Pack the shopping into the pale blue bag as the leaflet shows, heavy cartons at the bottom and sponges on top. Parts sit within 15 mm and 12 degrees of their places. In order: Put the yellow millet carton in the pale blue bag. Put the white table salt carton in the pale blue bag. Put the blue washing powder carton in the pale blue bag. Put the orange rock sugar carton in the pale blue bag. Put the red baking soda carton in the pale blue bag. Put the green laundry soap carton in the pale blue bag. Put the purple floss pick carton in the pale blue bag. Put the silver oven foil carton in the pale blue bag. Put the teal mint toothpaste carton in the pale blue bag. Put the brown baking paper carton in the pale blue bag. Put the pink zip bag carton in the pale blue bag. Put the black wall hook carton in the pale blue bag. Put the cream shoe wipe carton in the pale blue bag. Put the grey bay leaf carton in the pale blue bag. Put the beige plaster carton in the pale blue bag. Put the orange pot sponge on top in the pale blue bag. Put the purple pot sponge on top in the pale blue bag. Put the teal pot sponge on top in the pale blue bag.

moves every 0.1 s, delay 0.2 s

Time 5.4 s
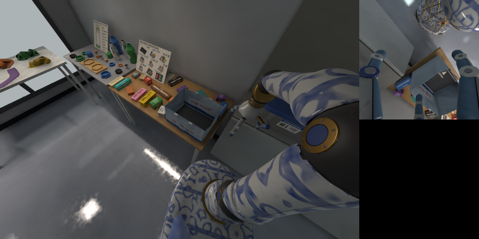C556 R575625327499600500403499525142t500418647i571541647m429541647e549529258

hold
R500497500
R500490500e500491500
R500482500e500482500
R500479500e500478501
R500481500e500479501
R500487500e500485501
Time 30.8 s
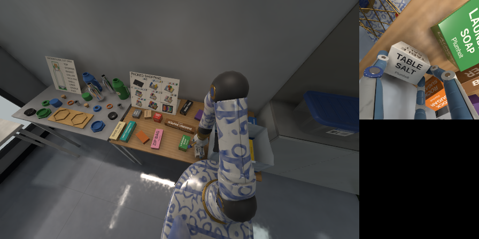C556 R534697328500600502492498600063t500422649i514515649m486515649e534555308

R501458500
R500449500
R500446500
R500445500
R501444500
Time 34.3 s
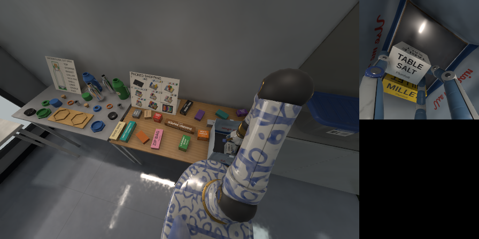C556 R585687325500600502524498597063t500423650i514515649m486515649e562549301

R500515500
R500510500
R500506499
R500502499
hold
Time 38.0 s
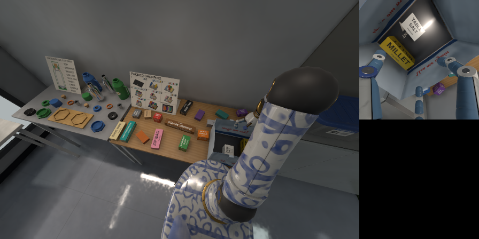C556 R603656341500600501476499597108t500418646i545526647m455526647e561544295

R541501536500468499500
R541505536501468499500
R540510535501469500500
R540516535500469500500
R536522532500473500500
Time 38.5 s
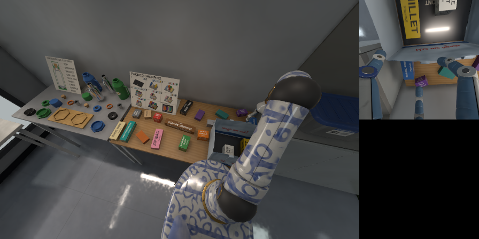C556 R625657360500600500426500567108t500418646i545526647m455526647e579561306

R530526527501477499500
R521532518502484499500
R511541511502491499500
R505541505501496499500
R501534502
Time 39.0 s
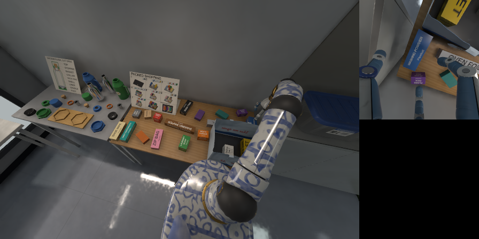C556 R640670373499600499405500532108t500418646i545526647m455526647e592585314

R500523501
R499515500
R499508500
R499505500
hold
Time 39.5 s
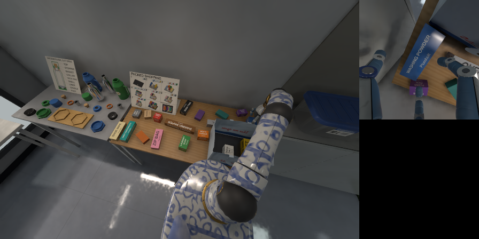C556 R641684374500600500404500530108t500418646i545526647m455526647e593592315

hold
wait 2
Rt500501501
Rt500509501
hold
hold
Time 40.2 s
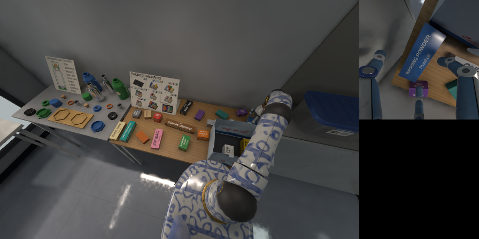C556 R641685374500600500405500530106t500420647i545526647m455526647e593592316

Rt500509500
Rt500511500
Rt500511500
Rt500508499
hold
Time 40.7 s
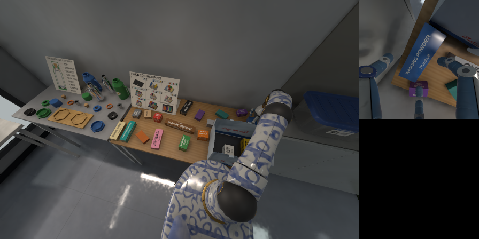C556 R641685374500600500405500530095t500436647i545526647m455526647e593592316

hold
hold
R497503501500499501500
R495506502
R495510502501499500500
R497514501501499500500
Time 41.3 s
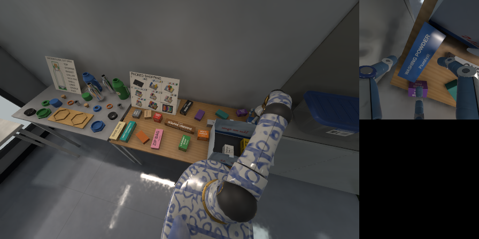C556 R639687375500600500404500529093t500441647i545526647m455526647e593593316

R499523500
R501529500
R502523500
R503510499
R502503499
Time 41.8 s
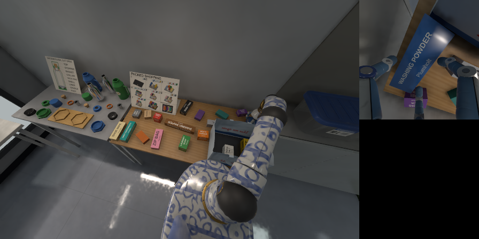C556 R639698375499600500404499528093t500441647i545526647m455526647e594600317

hold
hold
hold
Rt500513500i491495500m509495500
Rt500519501i491495501m509495501
Rt500509504i494497503m506497503
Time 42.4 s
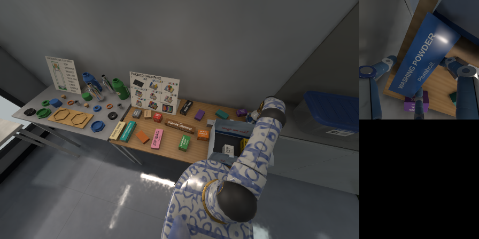C556 R640699375499600501404499528090t500443647i544525647m456526647e594601317

Rt500506504i494496502m506496502
Rt500507504i495496503m505495503
Rt500508503i495495502m505494502
Rt500509503i495494502m504493502
Rt500512502i496493502m504492502
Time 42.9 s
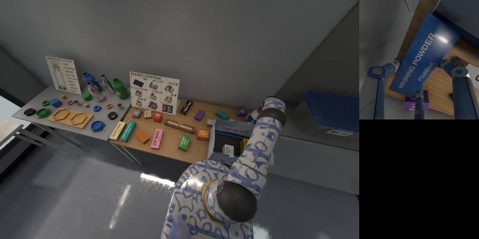C556 R640698375500600501404499528073t500452652i537522651m463523651e594601317

Ri495491501m505491501
Rt500512500m505490501
hold
hold
R500495500
R500486500
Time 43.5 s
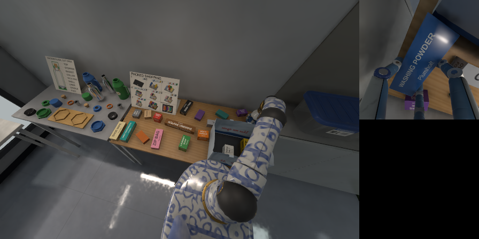C556 R640698375500600501404499528072t500453654i536522653m464522654e594601317

R500471500e495481500
R500457499
R500447500
R500443499
R500441499
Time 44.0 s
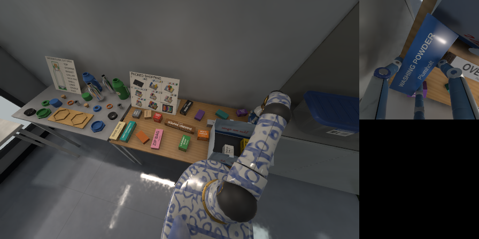C556 R640682375499600501404499528072t500452654i536522653m464522654e592590315

R499443500
R499444500
R496448498
R489459494
R481472490
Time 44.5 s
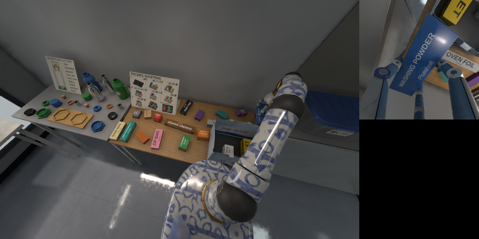C556 R638650374500600501404499528072t500452654i536522653m464522654e589576311

R468484483
R458492477499499500500
R452496475
R451498475499499500500e467465481
R451498475
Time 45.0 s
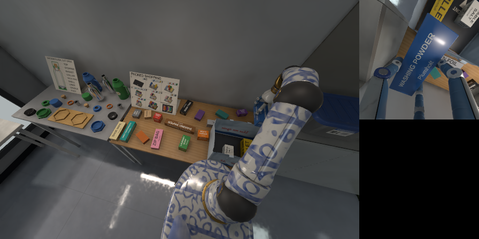C556 R619645364500600501404500527072t500452654i536522653m464522654e576555302

R451498475499499500500
R451498475
R451498475
R451498475499499500500
R452500476
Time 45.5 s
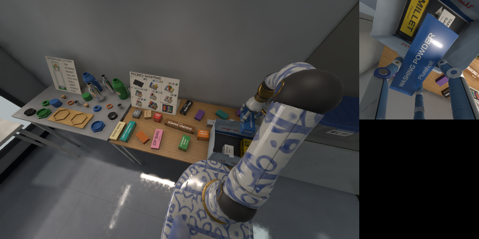C556 R595645351501600501403500526072t500452654i536522653m464522654e561540289

R454505477
R458511479
R466522483
R474533487499499500500
R484543492
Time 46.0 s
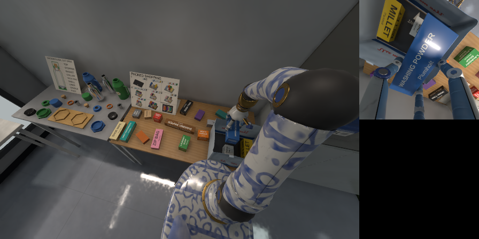C556 R572651339501600501403501525072t500452654i536522653m464522654e553535280

R492547495
R497541498500500501500
R499530499
R500519499
R500510499
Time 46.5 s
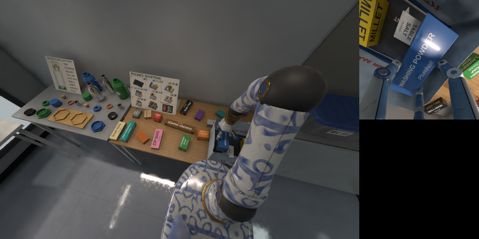C556 R568674336501600500403501525072t500452654i536522653m464522654e555542293

R500504500
R500502500
hold
hold
hold
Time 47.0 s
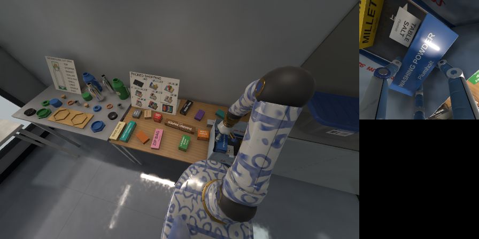C556 R568676337501600501403501525072t500452654i536522653m464522654e556544296

hold
R501504499499500501500
R501511499
R501518499499499501500
R501523499
R501525499
R500524499
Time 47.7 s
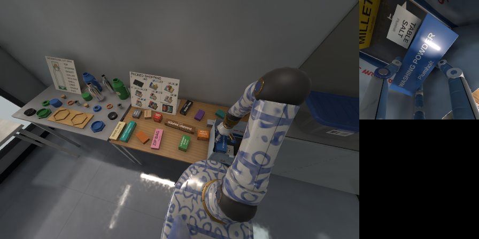C556 R568683336499600500403499524072t500452654i536522653m464522654e559549302

R499519500
R500514500
R500510500
R500506499
hold
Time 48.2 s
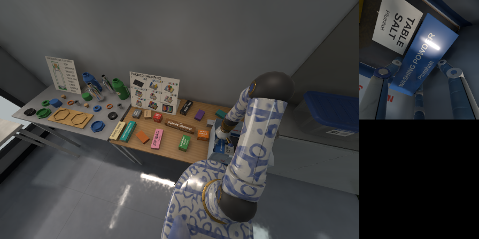C556 R568694336499600500403499524072t500452654i536522653m464522654e561556309

hold
R500499500
R500499500
Rt500493499i510506500m490506500
Rt500484497i516509499m485509499
Rt500494496i510505498m492504498
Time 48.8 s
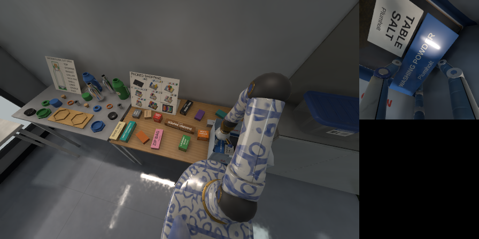C556 R568695336499600500403499524073t500452654i536522654m463522654e561556309

R500500500t500494496i506503497m494503497
R500501500t500494496i506503497m494503497
Rt500497496i506503497m494503497
Rt500501497i506503497m494503497
Ri503501497m496502497
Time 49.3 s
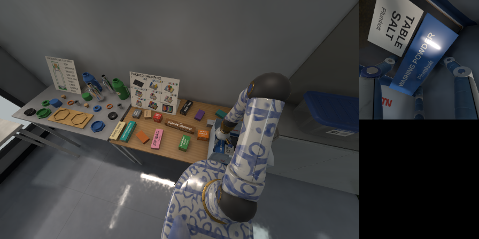C556 R568695336499600500403500524103t500439648i551530650m449530650e561556309

Rt500503500i501500498m498501498
Rt500502500i498499498m501500498
Rm502499499
Ri498499499m503498499
hold
R500498500
R500492500
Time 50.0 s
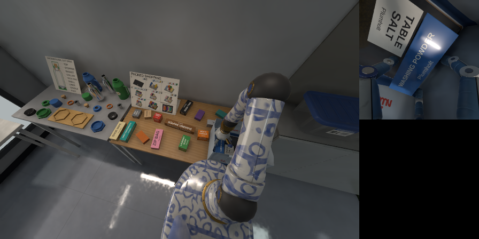C556 R568695336499600499403500524099t500444647i550529647m450529647e561556309

R500483500e493488490
R500470500
R500459500
R500450500
R500446500499501500500
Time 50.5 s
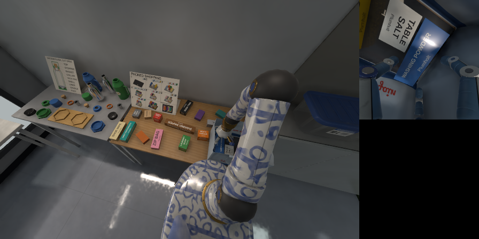C556 R568681336499600500403499524099t500444647i550529647m450529647e558548301

R499447501499503500500
R496451504499507500500
R491466508499514500500
R486480512500521500500
R482491515500527500500
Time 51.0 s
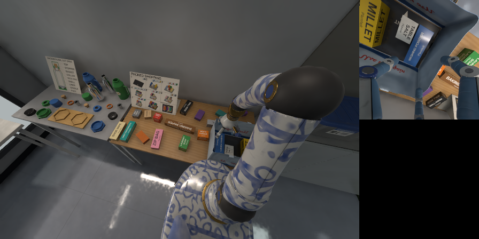C556 R566658338500600500406500535099t500444647i550529647m450529647e552536284

R479496516500531500500
R478500517500532500500
R478500517500532500500
R478500517500533500500
R478501517500533500500
